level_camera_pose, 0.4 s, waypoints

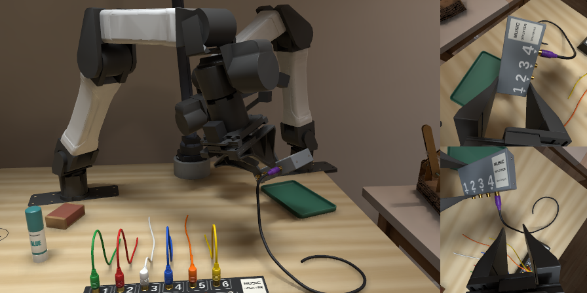R 75 224 642, 31 95 9, 72 -17 -68, 34. L 97 278 771, 51 74 -45, -74 10 -67, 55. Camera 385, 0 30 96, 100 0 0
R519556411531595509572483432034 L524570443551574455426510433055

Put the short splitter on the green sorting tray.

R511554401533594501579473446034 L531572452533588466420508440045
